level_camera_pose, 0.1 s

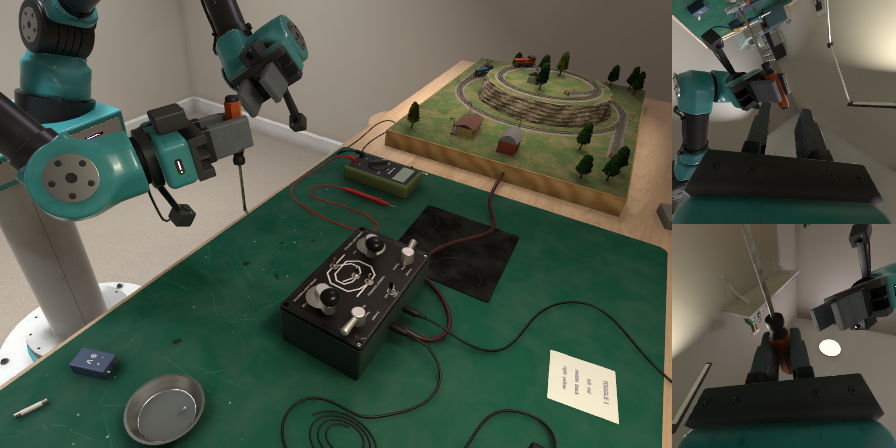R -113 244 519, 84 -11 54, -53 8 84, 17. L -97 235 613, -5 8 -100, 81 -58 -8, 32. Camera 465, 3 60 80, 100 -4 0
R472561380584489554447508584017 L476559403495508400581442492032

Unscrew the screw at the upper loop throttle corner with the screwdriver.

R471561383583489554446508584000 L469552403500500400596473499032
